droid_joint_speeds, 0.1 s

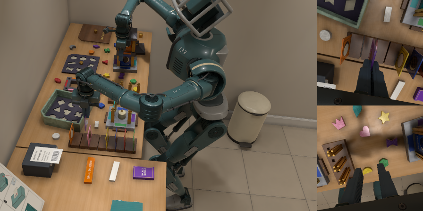R joints 111 52 -104 124 -78 85 80, 366 -188 194, 0 0 -100, -17 -99 0, 26. L joints 97 37 -97 81 95 -88 -57, 540 207 165, 1 0 -100, -98 18 -1, 2. Torso joints 339. Base. Camera 509 1291 1223, -19 -72 -67, -98 15 12

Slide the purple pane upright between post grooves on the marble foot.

[0.02, 0.00, 0.01, 0.00, 0.02, 0.02, 0.00, 0.76, 0.23, 0.17, 0.07, 0.99, 0.16, -0.11, 0.82, 1.00, -0.009, 0.000, 0.000, 0.00]
